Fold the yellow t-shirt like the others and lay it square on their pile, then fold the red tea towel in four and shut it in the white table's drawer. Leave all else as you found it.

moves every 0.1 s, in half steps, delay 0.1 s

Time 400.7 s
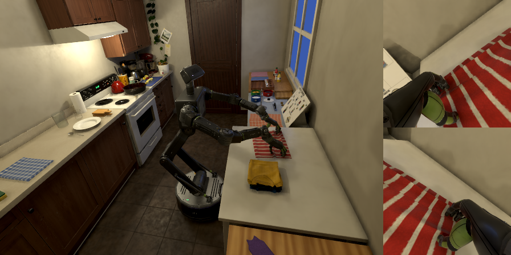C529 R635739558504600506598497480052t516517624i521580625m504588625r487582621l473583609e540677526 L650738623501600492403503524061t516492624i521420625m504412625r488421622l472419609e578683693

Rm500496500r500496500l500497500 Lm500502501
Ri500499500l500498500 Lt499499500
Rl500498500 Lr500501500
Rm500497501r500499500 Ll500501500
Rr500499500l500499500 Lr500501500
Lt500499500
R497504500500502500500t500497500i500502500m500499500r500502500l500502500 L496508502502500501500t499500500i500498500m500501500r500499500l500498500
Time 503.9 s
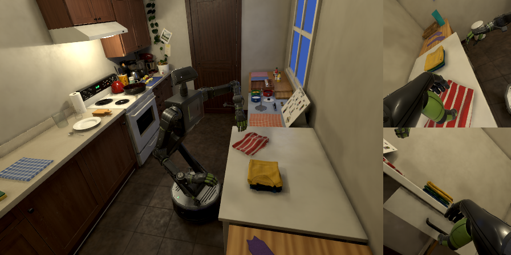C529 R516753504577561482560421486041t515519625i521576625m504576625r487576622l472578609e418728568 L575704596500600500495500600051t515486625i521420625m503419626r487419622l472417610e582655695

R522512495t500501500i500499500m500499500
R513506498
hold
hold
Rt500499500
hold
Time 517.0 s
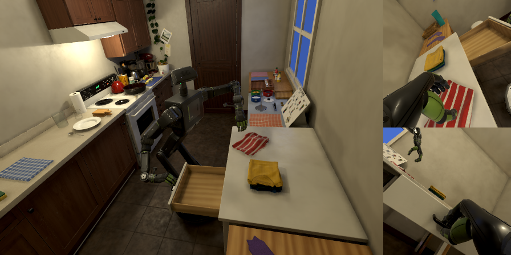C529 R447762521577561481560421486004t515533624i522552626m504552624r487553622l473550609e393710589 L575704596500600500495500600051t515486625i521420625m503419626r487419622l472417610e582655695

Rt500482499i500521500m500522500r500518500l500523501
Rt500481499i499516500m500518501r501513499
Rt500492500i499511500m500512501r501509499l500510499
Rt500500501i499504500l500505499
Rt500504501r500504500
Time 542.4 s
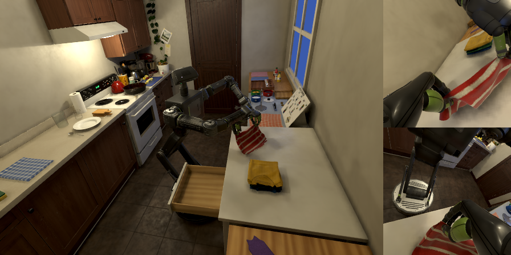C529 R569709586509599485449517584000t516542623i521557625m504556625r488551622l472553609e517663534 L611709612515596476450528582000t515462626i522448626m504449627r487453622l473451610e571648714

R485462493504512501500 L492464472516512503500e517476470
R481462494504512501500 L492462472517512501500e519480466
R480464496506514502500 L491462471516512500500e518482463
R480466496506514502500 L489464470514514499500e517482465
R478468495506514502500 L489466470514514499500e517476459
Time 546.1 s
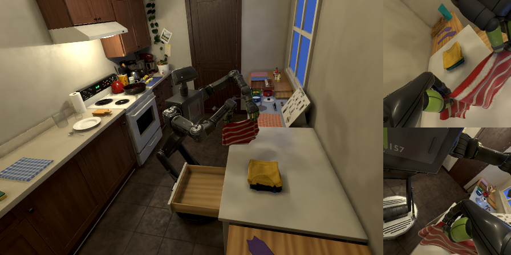C529 R546684585500600500493500600000t516542622i521557625m504556625r488551622l472553609e498657512 L597684589517599501493500600000t516462626i522448626m504449627r487453622l473451610e580629687

R477486517500520500500e485480490 L479486482500518500500
R479486516500520500500 L477486483500518500500
R480486517500520500500 L478486486500520500500
R482484518500520500500 L479482485498520499500
R482484518500518500500 L477486483500520500500
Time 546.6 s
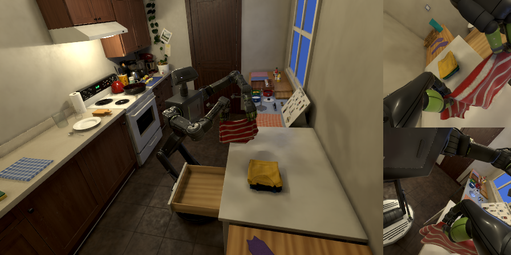C529 R541681590500600500512500599000t515542622i521557625m504557625r488551622l472553609e495652509 L592681584517599498511500599000t516462626i522448626m504449627r487453622l473451610e581629684

R482486518500518500500 L475486484500520500500
R482486518500520500500 L475486484500520500500
R483486517501520498500 L475486486500518500500e503496484
R483486517501520498500 L475486486500518500500e503496481
R483486517500520500500 L473484485500520500500e503498481
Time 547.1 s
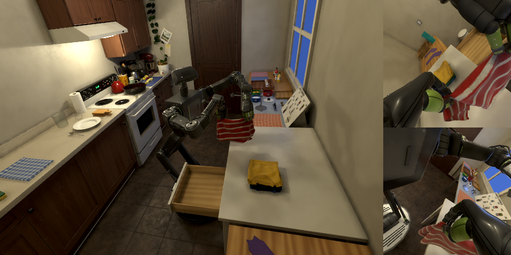C529 R537677595500600501529499596000t515542622i521557625m504557625r488551622l472553609e493647508 L586677580517598495529500596000t516462626i522448626m504449627r487453622l473451610e582629680

R486486517500518500500 L475488486499518502500
R491490511 L484490491499510502500
L494496498500504500500
R497498500500500500500
L497498500
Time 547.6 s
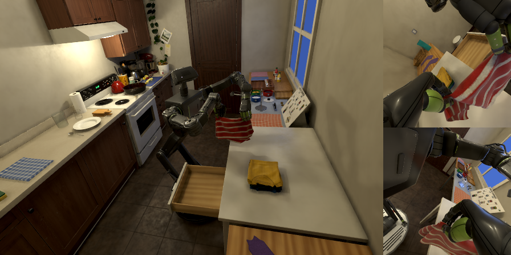C529 R535675597500600500539500592000t515542622i521557625m504557625r488551622l472553609e492643508 L582675577516599493539500592000t516462626i522448626m504449627r487453622l473451610e583629676

R497498500
hold
hold
L497498503
hold
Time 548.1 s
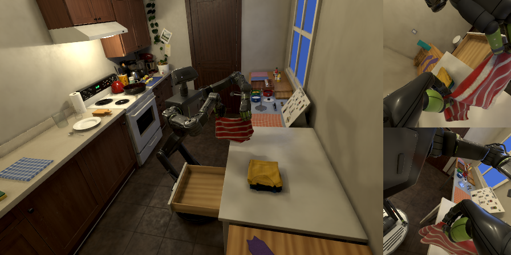C529 R535675597500600500539500592000t515542622i521557625m504557625r488551622l472553609e492643508 L582675577516599493539500592000t516462626i522448626m504449627r487453622l473451610e583629676

hold
hold
hold
B500500497
B501501490
B503501480
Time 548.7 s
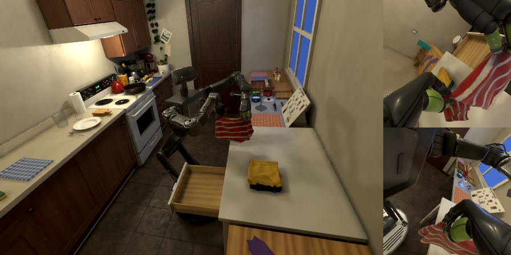C529 R535675597500600500539500592000t515542622i521557625m504557625r488551622l472553609e492643508 L582675577516599493540500592000t516462626i522448626m504449627r487453622l473451610e583629676

L498498499 B505502470
B506503461
B507503453
B509503446
B510504439
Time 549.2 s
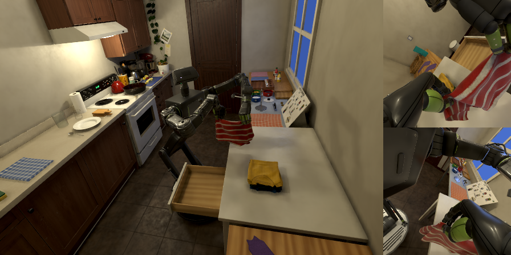C529 R534676589500600500550500587000t515542622i521557625m504557625r488551622l472553609e480643506 L578676563515599491550500586000t516462626i522448626m504449627r487453622l473451610e591629662

B510504433
B511504428
B512505424
B512505421
B513505420
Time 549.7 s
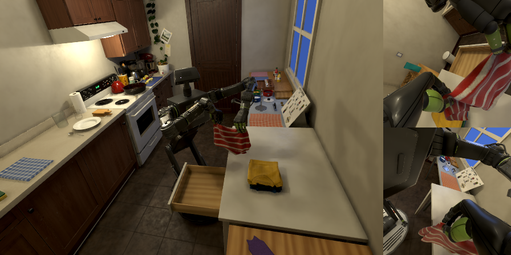C529 R528675572500600500571500571000t515542622i521557625m504557625r488551622l472553609e455643506 L565675536512599488571500571000t516462626i522448626m504449627r487453622l473451610e603629628

B513505419
B513504419
B512504421
B512505424
B511505428
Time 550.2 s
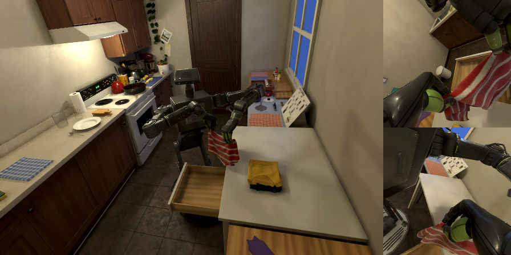C529 R517675555500600500589500546000t515542622i521557625m504557625r488551622l472553609e427643514 L540676509508599485589500546000t516462626i522448626m504449627r487453622l473451610e604629586

B510504433
B509503439
B508503446
B507503454
B506503462
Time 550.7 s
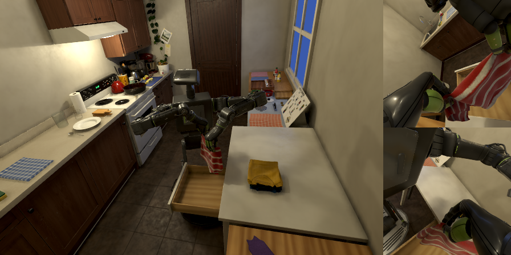C529 R504675544500600500597500523000t515542622i521557625m504557625r488551622l472553609e407643526 L516675495504599483597500523000t516462626i522447626m504449627r487453622l473451610e596629553

B505502470
B503501479
B502501489
hold
hold
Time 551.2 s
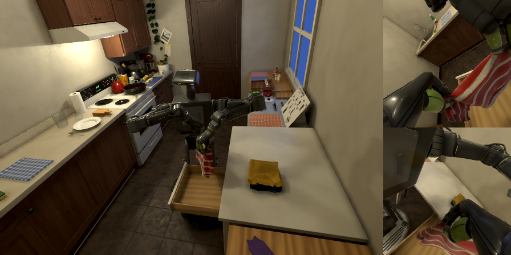C529 R498675541500600500599500513000t515542622i521557625m504557625r488551622l472553609e399643533 L505676490502599483599500513000t516462626i522447626m504449627r487453622l473451610e591629540

hold
hold
hold
hold
hold
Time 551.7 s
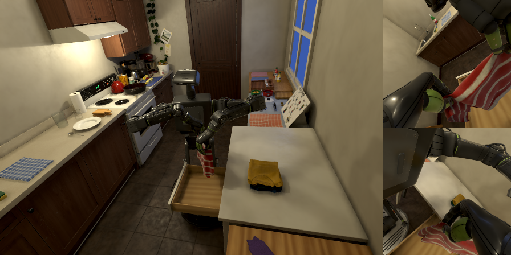C529 R498675541500600500599500513000t515542622i521557625m504557625r488551622l472553609e399643532 L505675490502599483599500513000t516462626i522447626m504449627r487453622l473451610e591629540

hold
hold
hold
hold
hold
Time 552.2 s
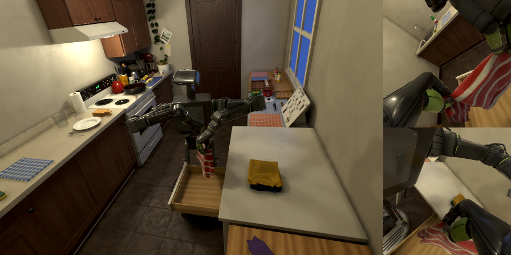C529 R498675541500600500599500513000t515542622i521557625m504557625r488551622l472553609e399643532 L505675490502599483599500513000t516462626i522447626m504449627r487453622l473451610e591629540

hold
hold
hold
hold
hold
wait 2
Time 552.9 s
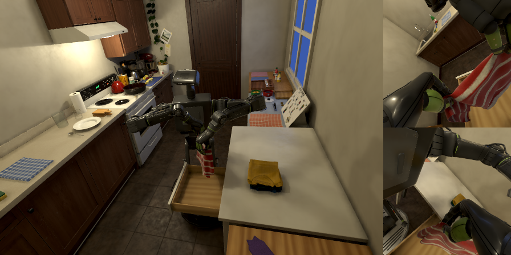C529 R498675541500600500599500513000t515542622i521557625m504557625r488551622l472553609e399643532 L505675490502599483599500513000t516462626i522447626m504449627r487453622l473451610e591629540

hold
hold
R514506496500508500500 L501504496500510500500
R528512489500514500500 L503512487500520500500
R533514486500516500500 L506516484500524500500
R534516485499516502500 L505516485500524500500
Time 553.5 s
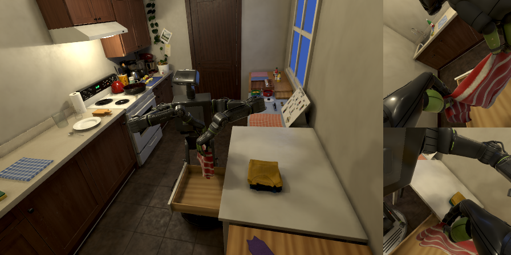C529 R502677539500600500600500507000t514542622i521557625m504557625r488551622l472553609e402643531 L505677488501599483600500504000t516462626i522447626m504449627r487453622l473451610e590632538

R533516486497516500500 L503518487500522500500
R530518489498516499500 L503518490500522500500
R528518489500514500500 L505518491500520500500
R526520488500512500500 L505518491500520500500
R526520488498512499500 L508518491500520500500
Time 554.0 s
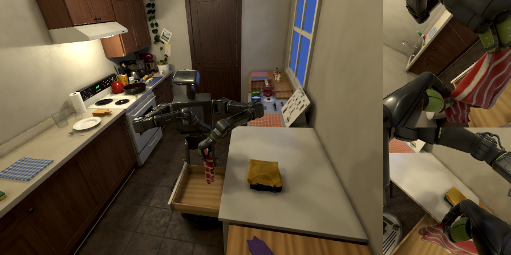C529 R511683535500600500600500493000t514542622i521557625m504557625r488551622l472553609e410642529 L507683484497599483599500483000t516462626i522447626m504449627r487453622l473451610e588638534

R525520490498512499500 L506520492499518502500
R525520492500510500500 L505520494499516502500e491510492
R524522494500510500500 L507522495500516500500e489510491
R522522493498510499500 L508520497498516499500
R521524491498508499500 L507522495498516499500
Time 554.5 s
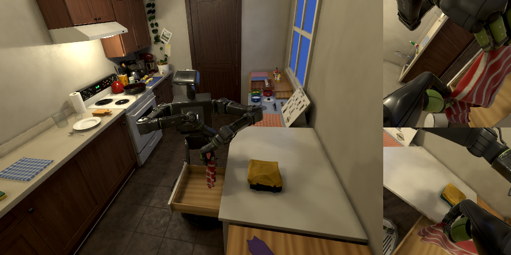C529 R518689532500600500599500483000t514542622i521557625m504557625r488551622l472553609e416644526 L509689482494598484594501467000t516462626i522447626m504449627r487453622l473451610e586643532

R521524491500508500500 L507524495500516500500
R519526493500508500500 L507524495500516500500
R518526494500508500500 L508526497500514500500
R520526496498506499500e524506497 L508526499500514500500
R518528494498506499500e521508497 L508528499500514500500
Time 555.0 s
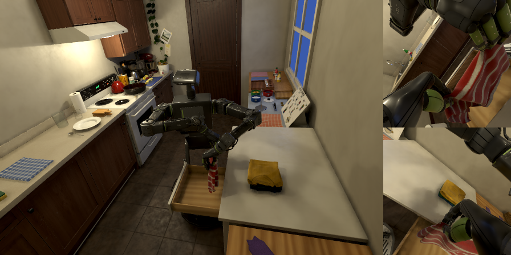C529 R524696530500600500597500476000t514542622i521557625m504557625r488551622l472553609e423647525 L512697480491598485589501454000t516462626i522447626m504449627r487453622l473451610e583648530

R515526497500506500500 L507526498498512499500
R508516499 L503514500
hold
hold
hold
